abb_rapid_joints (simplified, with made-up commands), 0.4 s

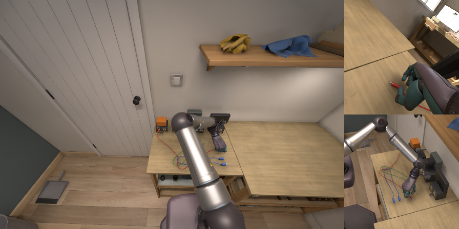R joints -21 75 -52 82 23 66 128, 491 -187 21, 6 -12 -99, -88 -47 0, 8, tips 17 30 106, 18 64 108, 7 43 74, -9 40 66, -21 39 59. Torso joints 691. Base. Camera 26 156 801, 73 2 -69, 3 -100 0
MoveAbsJ [-20.8,74.5,-51.6,81.9,23.3,66.2,127.7], v10, fine, tool0;
g_MoveTo 8.2;
Set_thumb [17.3,30.3,106.4];
Set_index [17.6,63.9,107.6];
Set_middle [6.5,43.1,74.3];
Set_ring [-9.5,39.8,66.2];
Set_little [-20.9,39.3,59.2];
Set_torso [690.6];
Set_base [0.0,0.0,0.0];

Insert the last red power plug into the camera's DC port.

MoveAbsJ [-20.4,76.2,-50.7,80.8,24.1,65.1,128.6], v40, fine, tool0;
g_MoveTo 7.9;
Set_thumb [17.3,30.5,106.3];
Set_index [17.4,64.5,107.6];
Set_middle [6.5,43.2,74.5];
Set_ring [-9.5,39.8,66.3];
Set_little [-21.5,39.2,58.6];
Set_base [0.1,0.0,0.0];
